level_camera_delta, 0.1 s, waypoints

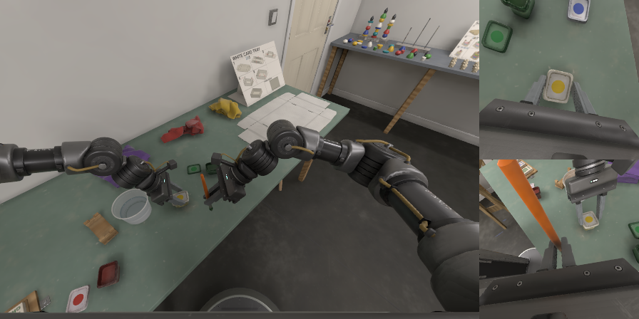R -95 490 281, -71 68 -20, -26 0 96, 10. L -223 593 352, 40 90 16, 36 1 -93, 50. Base. Head 0 48. Camera 642, 0 74 67, 100 0 0

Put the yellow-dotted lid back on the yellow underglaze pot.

R501500503500500500490 L500512500499500501490 E497500
